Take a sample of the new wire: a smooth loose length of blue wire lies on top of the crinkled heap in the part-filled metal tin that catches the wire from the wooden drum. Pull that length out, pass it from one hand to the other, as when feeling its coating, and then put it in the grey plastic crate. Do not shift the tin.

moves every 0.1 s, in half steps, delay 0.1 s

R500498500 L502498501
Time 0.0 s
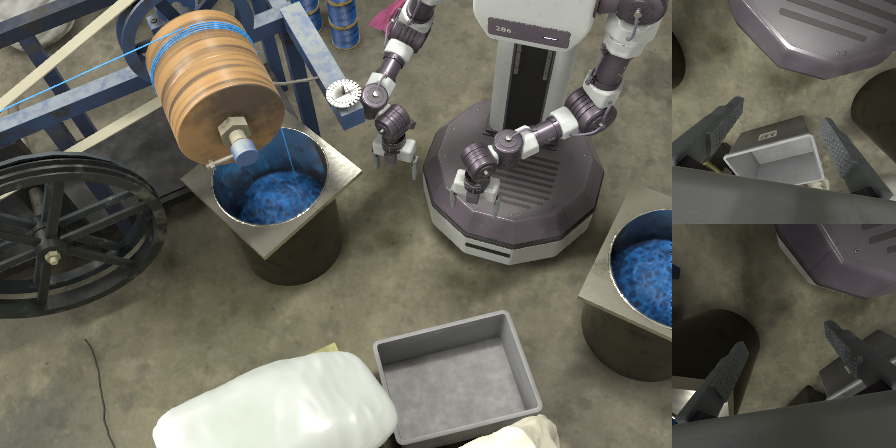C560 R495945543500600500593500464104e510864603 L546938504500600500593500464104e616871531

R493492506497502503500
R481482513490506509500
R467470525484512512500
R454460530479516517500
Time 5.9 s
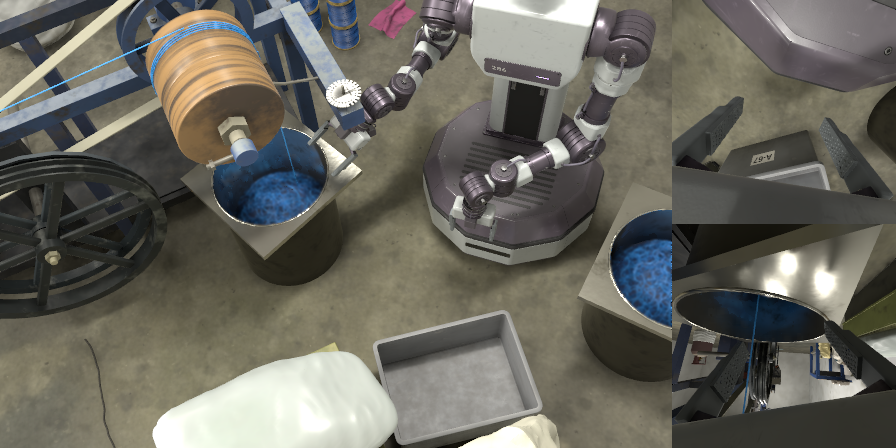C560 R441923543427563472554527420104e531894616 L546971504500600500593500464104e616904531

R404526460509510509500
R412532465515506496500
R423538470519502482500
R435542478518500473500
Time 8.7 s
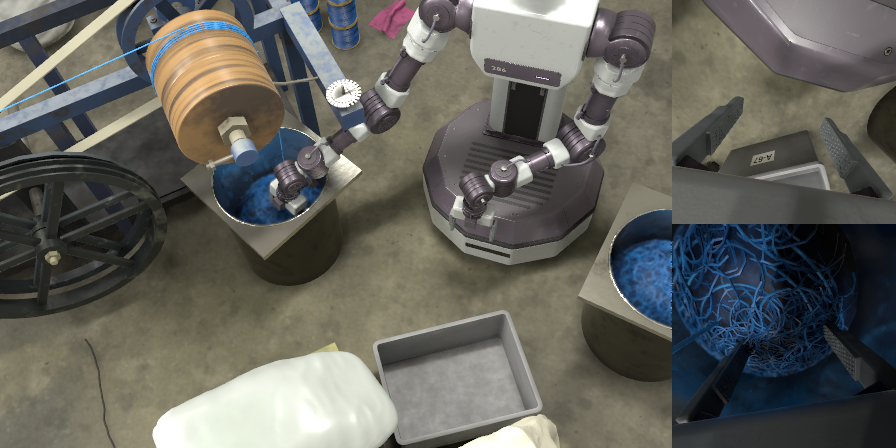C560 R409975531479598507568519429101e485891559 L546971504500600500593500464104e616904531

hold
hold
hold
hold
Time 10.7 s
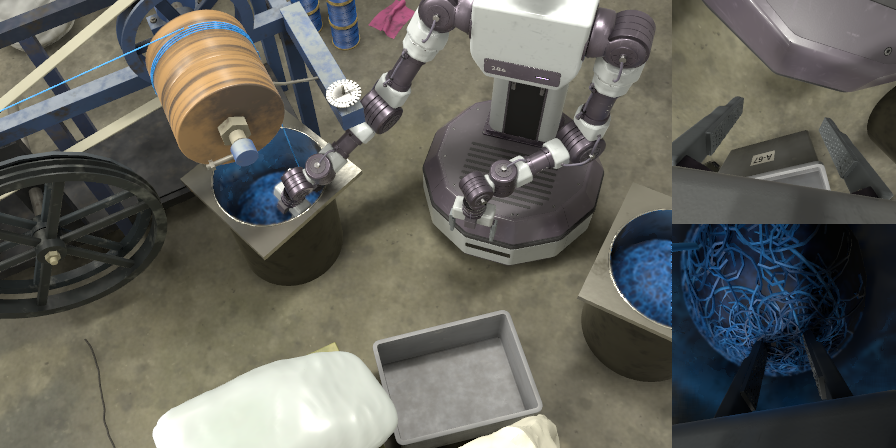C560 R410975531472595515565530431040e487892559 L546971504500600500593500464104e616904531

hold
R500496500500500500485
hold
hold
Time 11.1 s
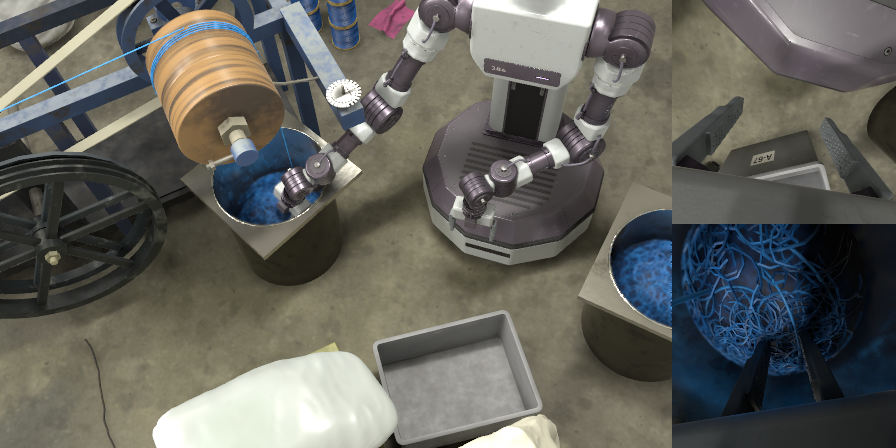C560 R410975531472595515565530431031e486892559 L546971504500600500593500464104e616904531

hold
R502498501500500500488
hold
hold
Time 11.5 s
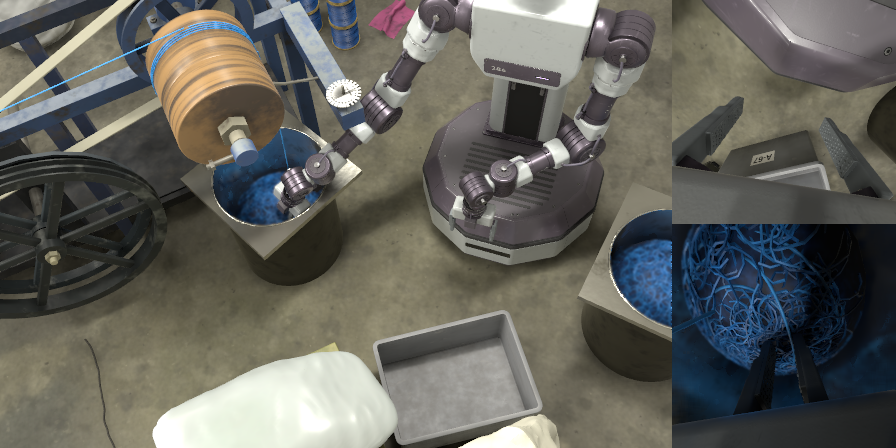C560 R410975531472595515565530431020e486892559 L546971504500600500593500464104e616904531

hold
R502496501500500500487
hold
R500498500
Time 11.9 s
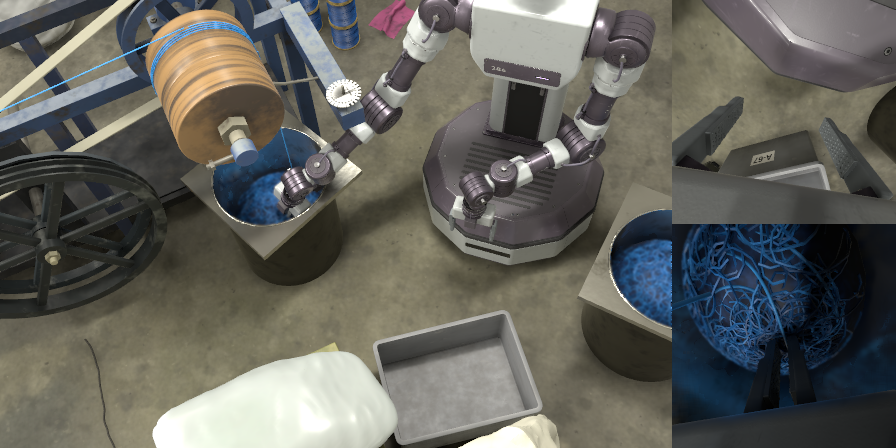C560 R410975531472595515565530431008e486892559 L546971504500600500593500464104e616904531

hold
hold
hold
hold
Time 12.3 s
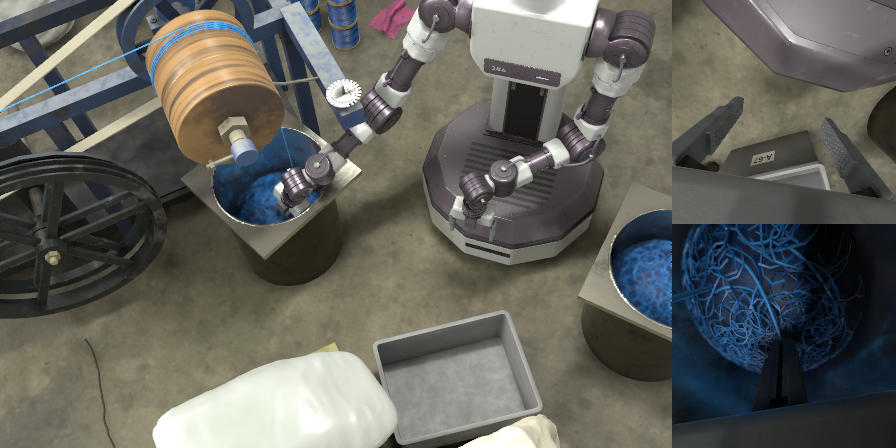C560 R410975531472595515565530431001e486892559 L546971504500600500593500464104e616904531

hold
R500484500
R497464501
R494444504
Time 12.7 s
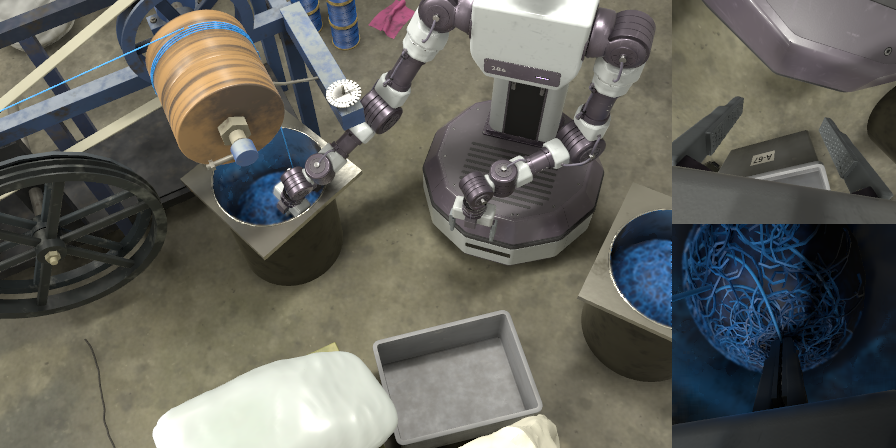C560 R410973531472595515565530431001e487893561 L546971504500600500593500464104e616904531

R493430506
R491430505
R492440503
R495458502
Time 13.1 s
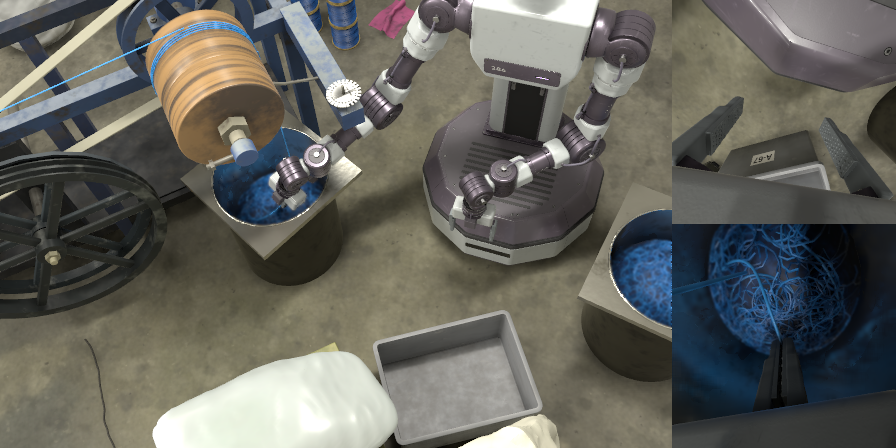C560 R408961531472595515565530431001e487893564 L546971504500600500593500464104e616904531

R499480502
hold
R502498501
hold
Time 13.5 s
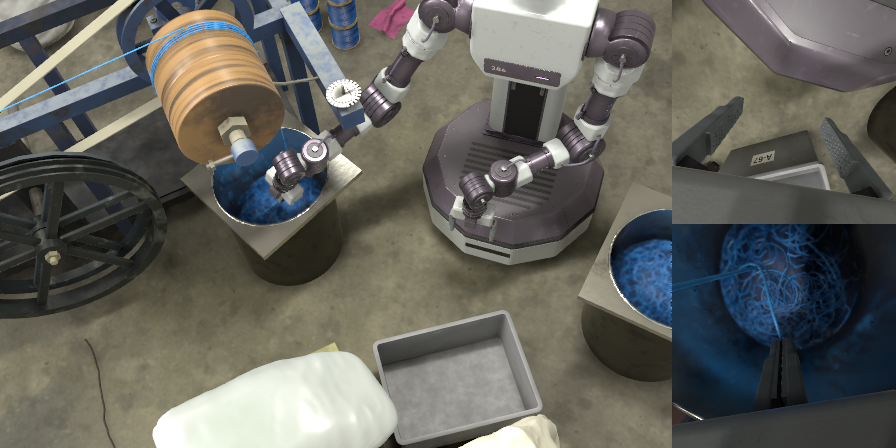C560 R407956532472595515565530431001e486893565 L546971504500600500593500464104e616904531

R501496498499500502500 L498498499
R498488495497500507500 L491486490496502505500
R497478492495500517500 L482470477489502510500
R496466485490498526500 L471452461484504517500
R495456476487498534500 L464440449479506522500
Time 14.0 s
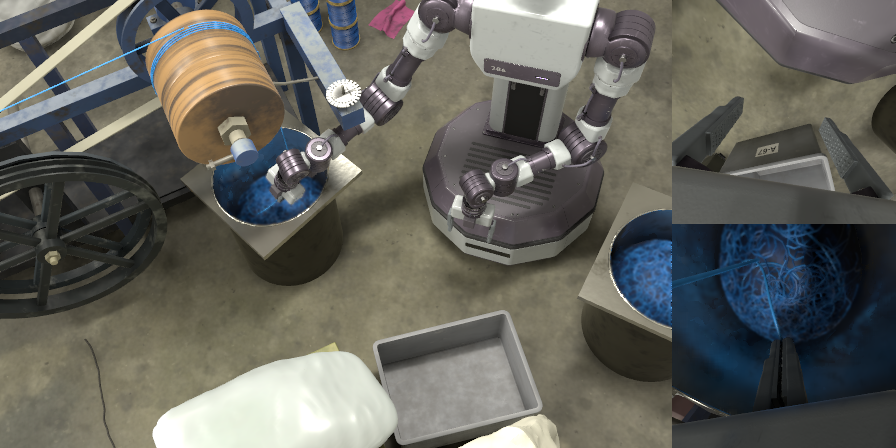C560 R407952530462592511562535430001e488894569 L543965499494600493593504462104e618904528

R498448464485496535500 L460430443476506524500
R503444458483496534500 L460426443475506526500
R511440446479494532500e509502530 L461422441475508526500
R517438437477492531500 L462420442475508526500
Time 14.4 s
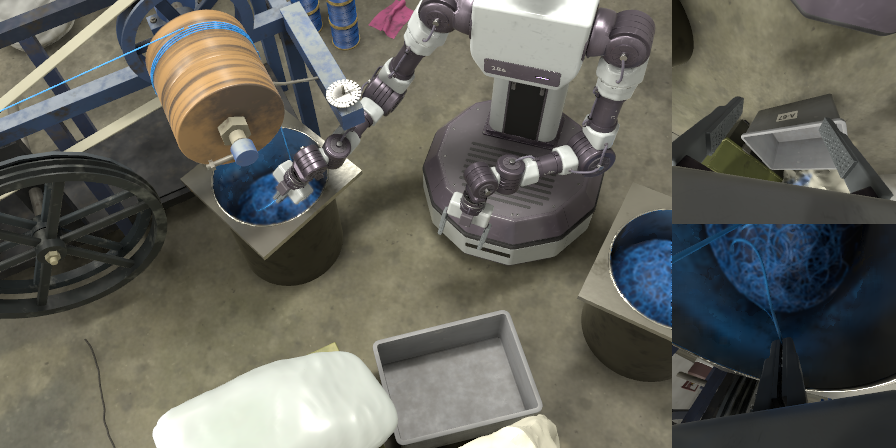C560 R407941521440580499555540427001e490895578 L534950487475594477589513456104e622903519

R525434428474490528500 L462416442474508528500
R531430420473488525500 L463412440474510528500
R537430411472488523500 L467412442474510528500
R541430409471488520500 L471414448477510527500
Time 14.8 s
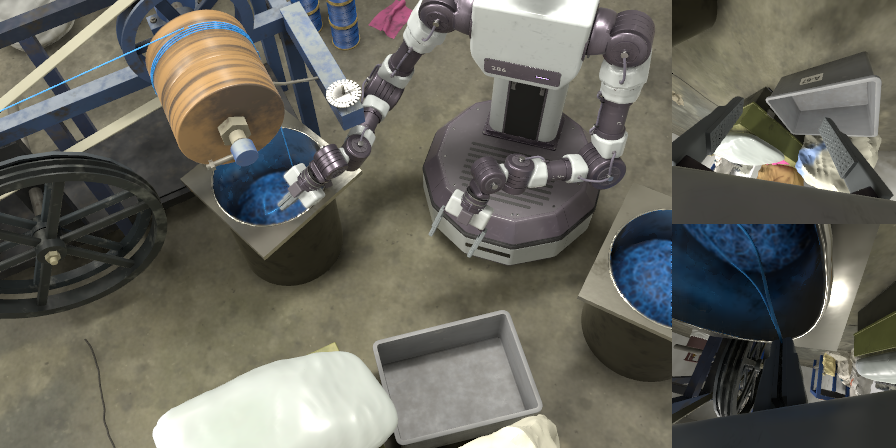C560 R413927504427565480554536424001e490895580 L526932475456582463582521447104e625900508

R545430408472486518500 L473414448478510525500
R548428412473484516500 L475412447478510525500e513488466
R553426416474482515500 L475408447477510527500e513488471
R555422421475482513500 L480406447477512527500e510492478
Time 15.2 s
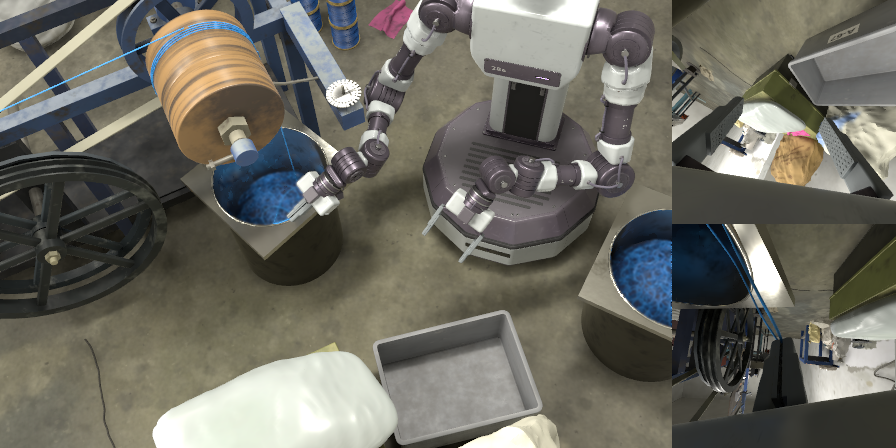C560 R422914488424552462557528423001e490895576 L521916465441567456575526439104e627898502

R558420428475482511500 L481402450478514525500e507492479
R561418431476482509500 L483400449478514525500e507486470
R563414436476480509500 L485394450478514525500e509478460
R567414442480478506500 L489394451478514525500e511474450
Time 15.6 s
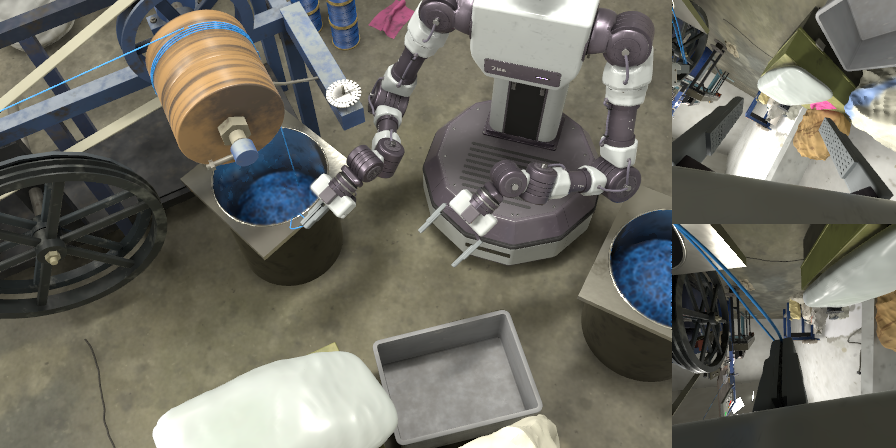C560 R434898472426539445565520427001e493897571 L517896454426548453563528428104e629896497

R571410448481478504500 L491390450480516526500
R570410455481478504500 L496394455481516524500
R570410455481478504500 L498392455481516522500
R570410455481480504500 L502392457482516521500
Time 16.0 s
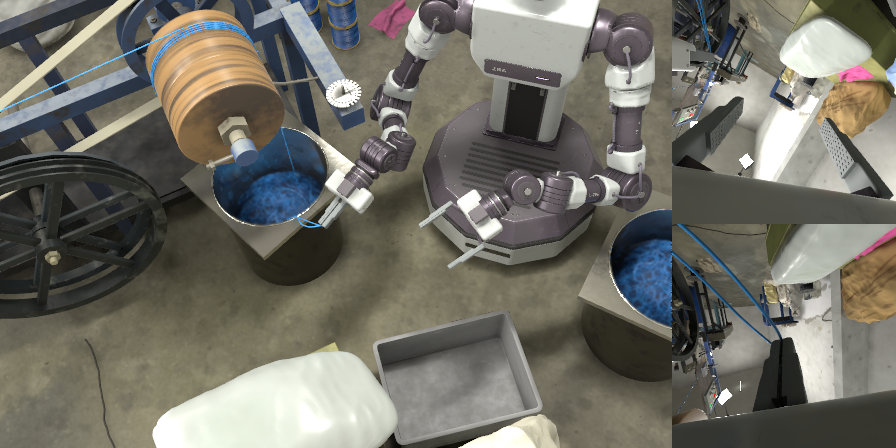C560 R448880461435527429576512436001e494897566 L515873444414527457550526417104e632889486

R569408454481482504500 L503392458483516519500
R569406454482482507500 L507394459483518519500
R566408455482482507500 L510396463486518518500
R564406454482482507500 L514396464486516518500
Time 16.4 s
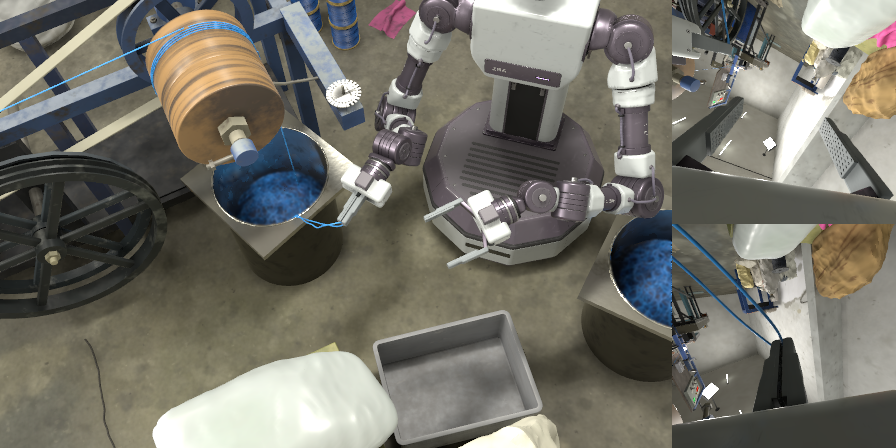C560 R462861451445515418583507445001e496897557 L516851435407510466536521409104e634880474

R563404456480484506500 L515398467486516516500
R563404456482486505500 L516402468487516514500
R563404458484486506500e509476430 L517408472488516512500
R561400461485486509500 L518416475489516510500
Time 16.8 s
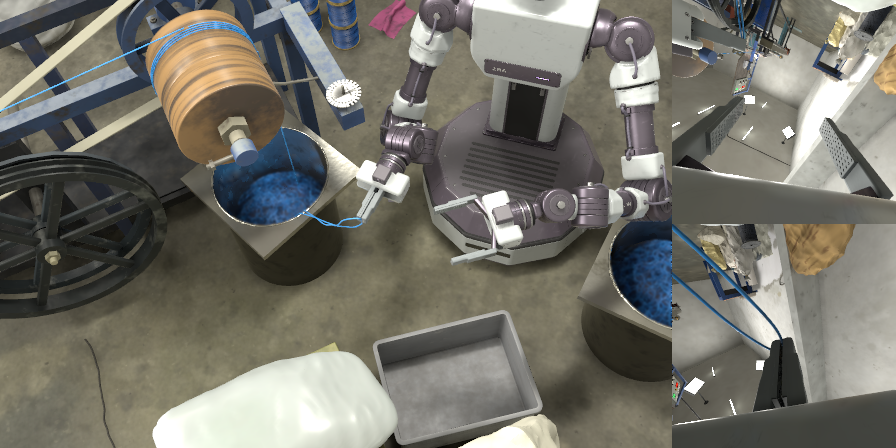C560 R475841442454501411589504454001e500894544 L519830428403496477522516404104e635869465

R557400464489486510500 L516424479490514509500
R557402466491488509500 L515430481492512508500
R556400468494488508500 L517432481492510508500
R557400471494488508500 L518438484493510506500
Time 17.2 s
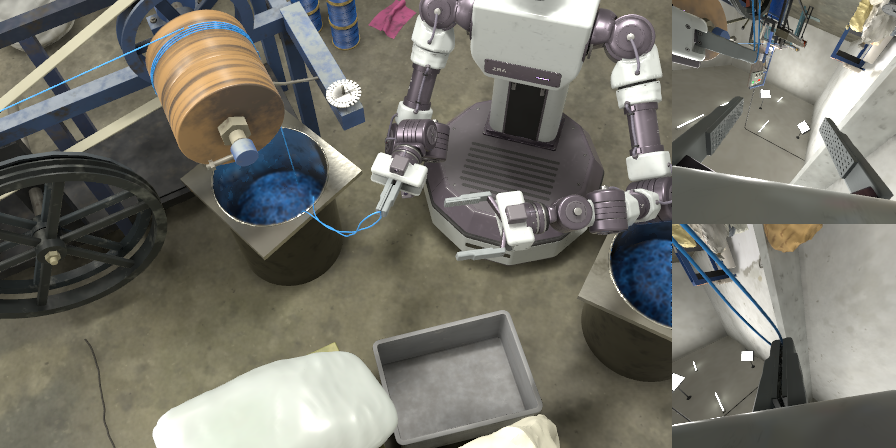C560 R487821433463492408592507462001e503887527 L522815423401489487512510401104e636859459

R554398472493488510500e506440426 L517440486493510506500
R554400472495488511500e502434431 L515444487493510506500
R554398472498488510500e504428432 L514446489495510506500
R555396474498488510500 L516446489496510505500
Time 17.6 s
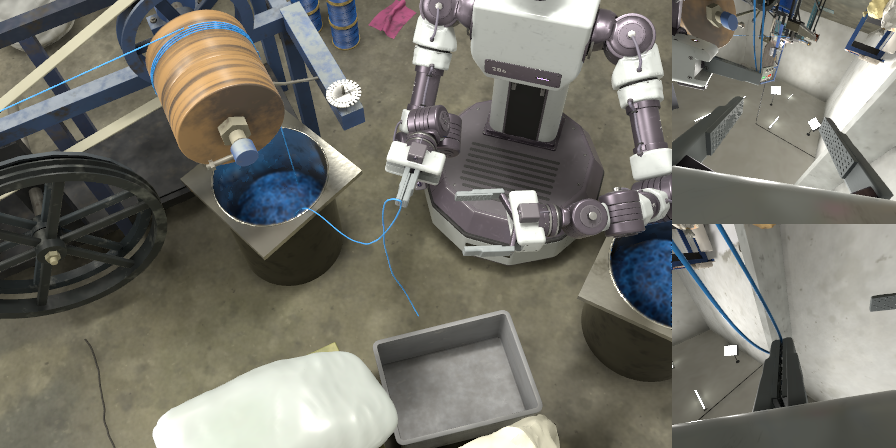C560 R498800426471486405594513470001e506875511 L525803419401485495504506400104e636851454

R554398476498488510500 L516450489494510504500
R554400478498490510500 L516452489494508504500
R554400478498490510500 L515456491497508503500
R553406480498490510500 L514456493497508503500
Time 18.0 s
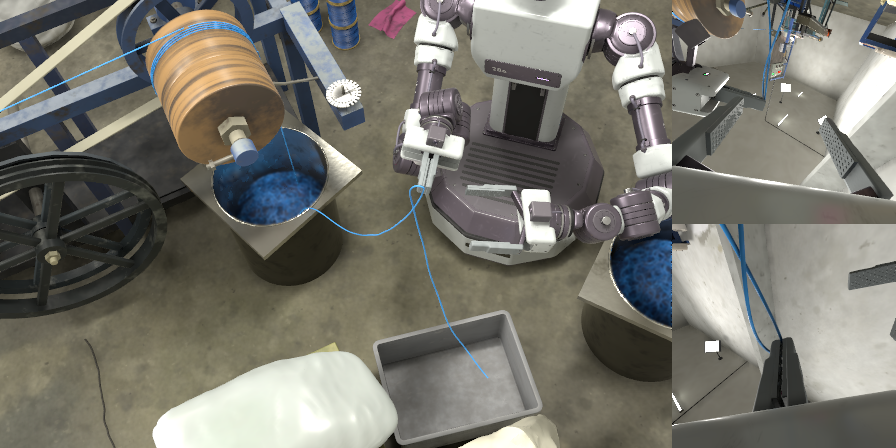C560 R509779420480484403595520477001e508858498 L529793416402481502497502400104e635843451

R542422484499490508500 L511464494495506502500
R528444491499494506500 L508474497497504501500
R515468496 L503484499
hold
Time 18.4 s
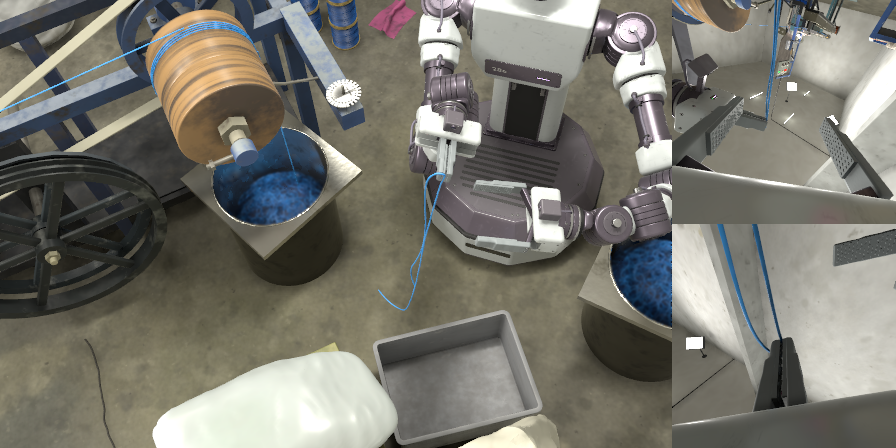C560 R517764416486482403595525482001e517847491 L531786415402480507493500400104e635836449

R500498504 L498500504
hold
hold
hold
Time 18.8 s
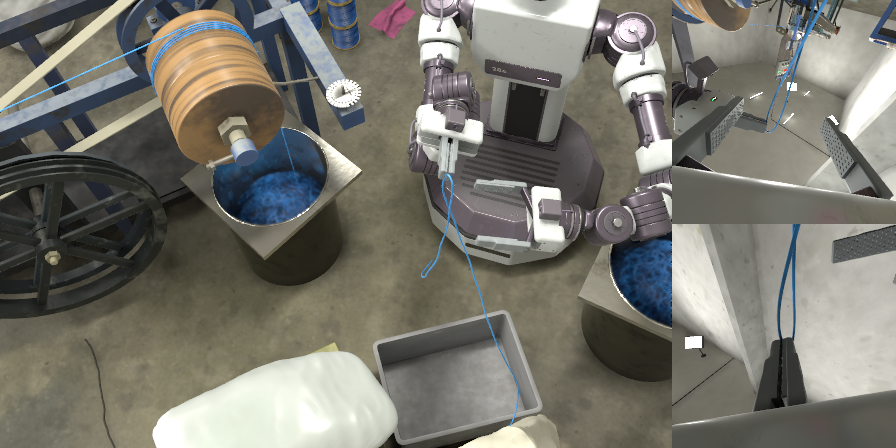C560 R518764416486482403595525482001e517845490 L531786415402480507493501400104e635836449

hold
hold
hold
hold
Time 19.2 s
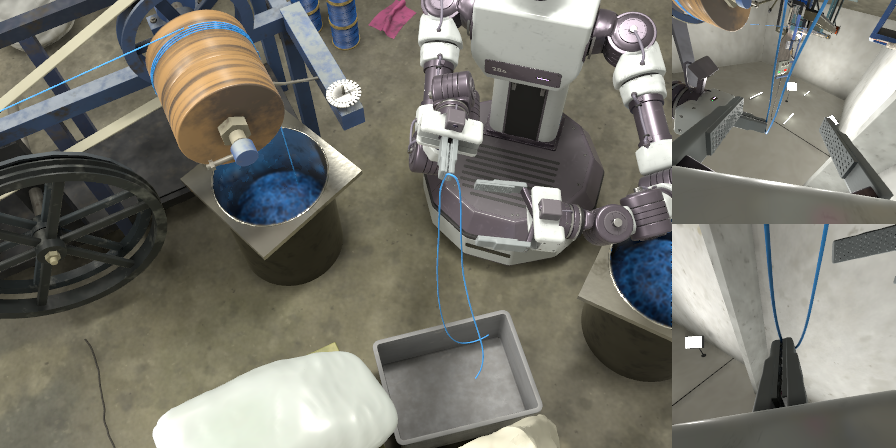C560 R518764416486482403595525482001e517845490 L531786415402480507493501400104e635836449

hold
hold
hold
hold
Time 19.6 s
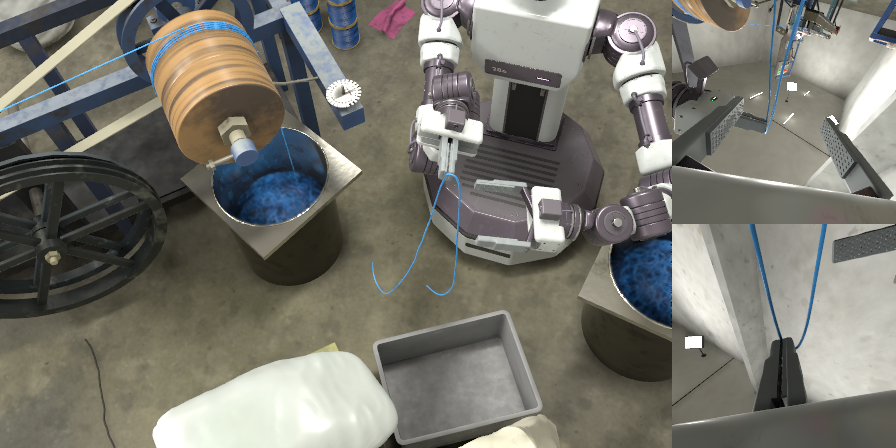C560 R518764416486482403595525482001e517845490 L531786415402480507493501400104e635836449

hold
hold
hold
hold
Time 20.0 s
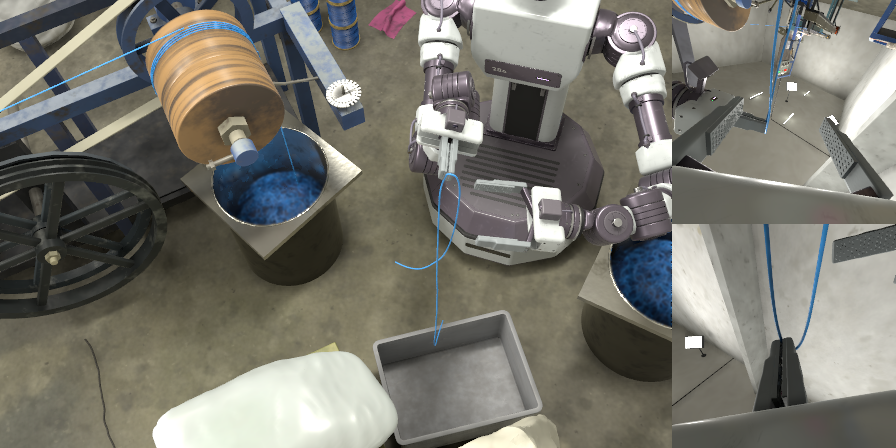C560 R518764416486482403595525482001e517845490 L531786415402480507493501400104e635836449

hold
hold
hold
hold
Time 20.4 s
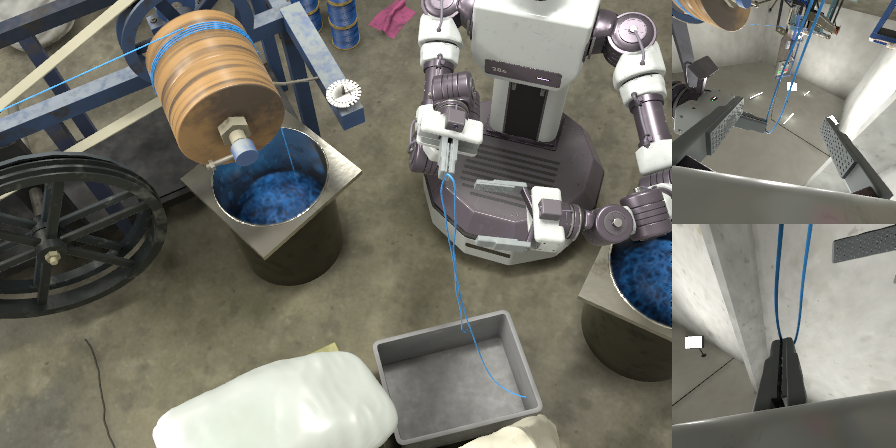C560 R518764416486482403595525482001e517845490 L531786415402480507493501400104e635836449

hold
hold
hold
hold
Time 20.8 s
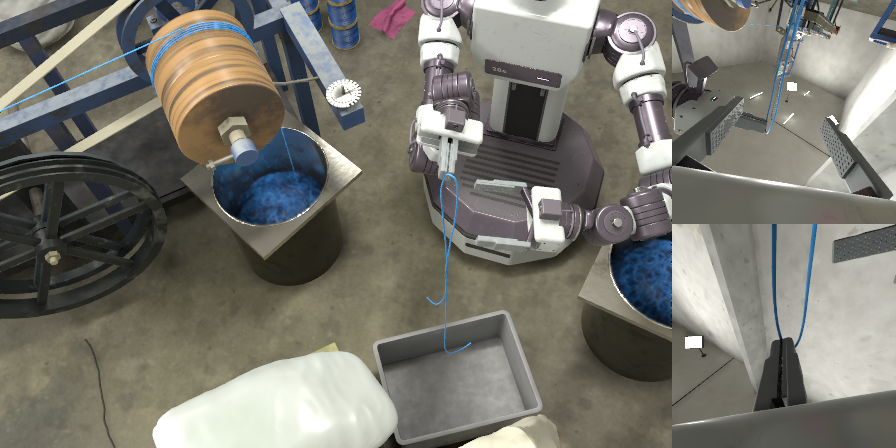C560 R518764416486482403595525482001e517845490 L531786415402480507493501400104e635836449

hold
hold
hold
hold
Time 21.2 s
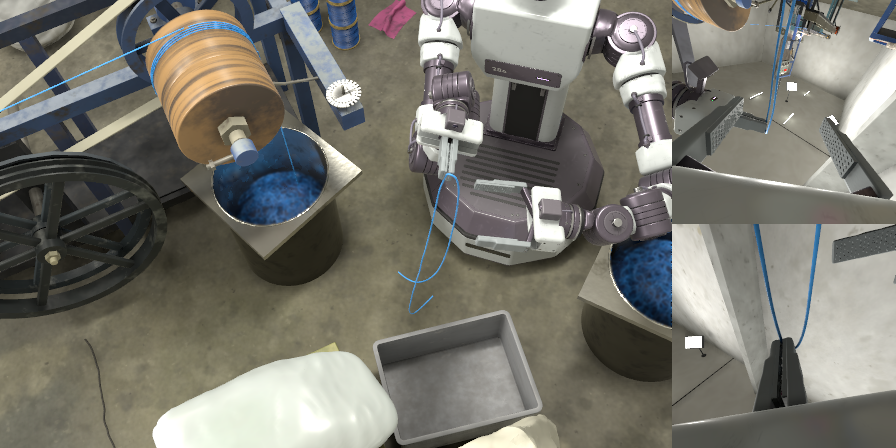C560 R518764416486482403595525482001e517845490 L531786415402480507493501400104e635836449

hold
hold
hold
hold
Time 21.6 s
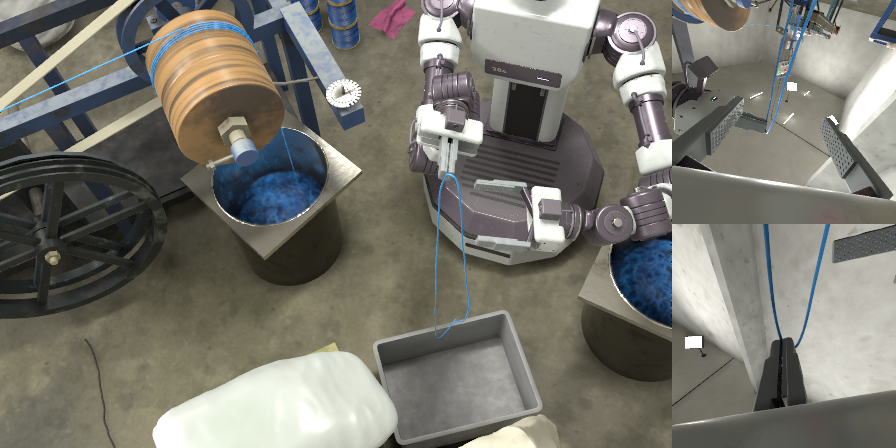C560 R518764416486482403595525482001e517845490 L531786415402480507493501400104e635836449

hold
hold
hold
hold
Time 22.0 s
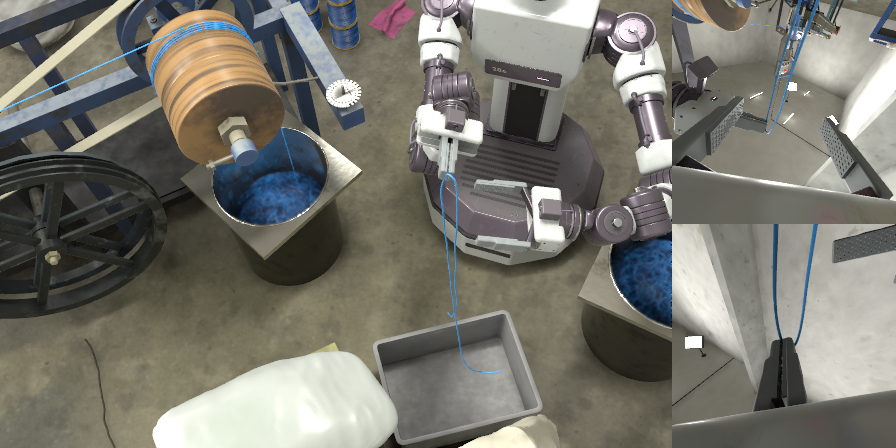C560 R518764416486482403595525482001e517845490 L531786415402480507493501400104e635836449

hold
hold
hold
hold
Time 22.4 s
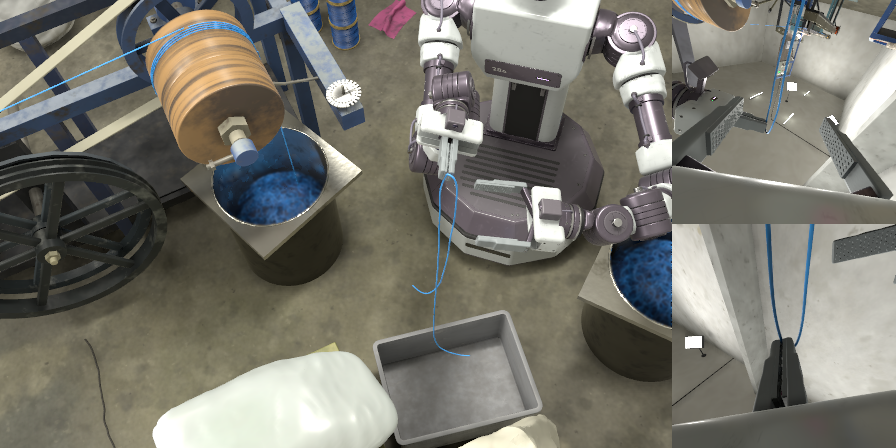C560 R518764416486482403595525482001e517845490 L531786415402480507493501400104e635836449

hold
hold
hold
L474492508498500499494
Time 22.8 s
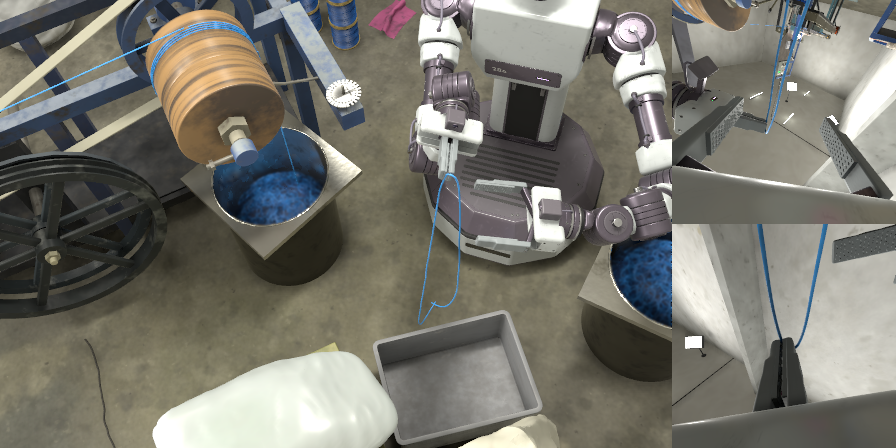C560 R518764416486482403595525482001e517845490 L531786415402480507493501400104e635836449

L449486517498500499485
L427482522
L424480523500500500490
L432482520
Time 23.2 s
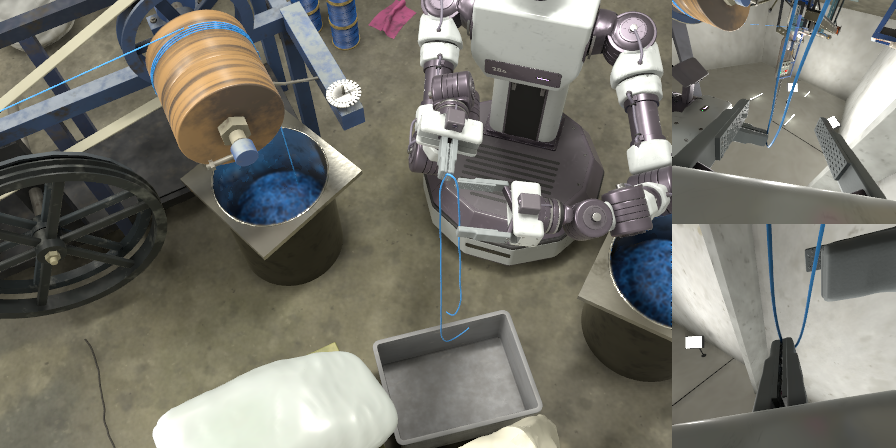C560 R517764416486482403595525482001e517845490 L518783418402481507492500400085e625833448

L449486517
L474492510
hold
hold
